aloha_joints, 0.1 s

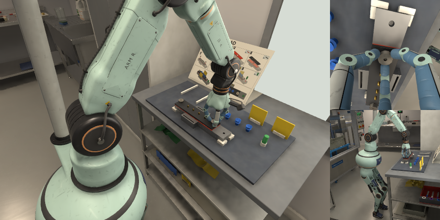R joints 7 24 112 2 37 -169, 433 -57 72, 0 0 -100, -94 33 0, 24, tips 0 -19 147, 17 10 146, -18 10 147. Torso joints 282. Base. Camera -92 -391 597, 48 62 -62, 78 -62 -2
[0.127, 0.412, 1.963, 0.026, 0.640, -2.955, 0.17, 0.000, -0.019, 0.147, 0.017, 0.010, 0.146, -0.018, 0.010, 0.147, 0.282, 0.000, 0.000, 0.000]

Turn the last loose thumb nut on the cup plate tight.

[0.127, 0.411, 1.966, 0.027, 0.639, -2.885, 0.12, 0.000, -0.013, 0.145, 0.014, 0.008, 0.146, -0.013, 0.007, 0.145, 0.282, 0.000, 0.000, 0.000]
